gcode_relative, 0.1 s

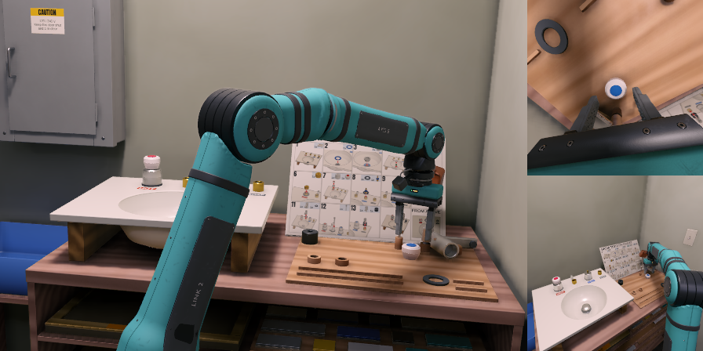R 565 -587 895, 0 1 -100, 52 86 1, 60. Base. Camera -841 -192 1328, 98 -2 -21, -2 -100 3

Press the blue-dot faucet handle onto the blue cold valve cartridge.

G4 P0
